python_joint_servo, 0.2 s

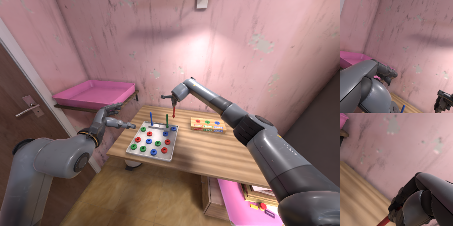R joints 72 37 -49 55 -141 56 -133, 809 -132 195, 26 2 -96, 95 -18 25, 0, tips 17 38 122, 24 48 123, 6 57 125, -13 41 58. L joints 6 29 6 142 -154 63 -106, 520 116 333, 61 -68 -42, -80 -52 -30, 96, tips 17 13 122, 29 -106 124, 6 -107 125, -18 -107 121. Torso joints 631. Camera 138 -12 603, 81 -11 -58, -13 -99 0
right.servo_j([1.257, 0.647, -0.860, 0.961, -2.458, 0.986, -2.328])
right.gripper.move(0.000)
right.move_thumb(0.017, 0.038, 0.122)
right.move_index(0.024, 0.048, 0.123)
right.move_middle(0.006, 0.057, 0.125)
right.move_ring(-0.013, 0.041, 0.058)
left.servo_j([0.112, 0.500, 0.112, 2.482, -2.682, 1.100, -1.856])
left.gripper.move(0.096)
left.move_thumb(0.017, 0.013, 0.122)
left.move_index(0.029, -0.106, 0.124)
left.move_middle(0.006, -0.107, 0.125)
left.move_ring(-0.018, -0.107, 0.121)
torso.move(0.631)

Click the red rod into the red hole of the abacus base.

right.servo_j([1.210, 0.741, -0.828, 1.026, -2.459, 1.026, -2.306])
right.move_thumb(0.018, 0.055, 0.116)
right.move_index(0.023, 0.042, 0.120)
right.move_middle(0.006, 0.046, 0.119)
left.servo_j([0.112, 0.500, 0.112, 2.482, -2.683, 1.100, -1.855])
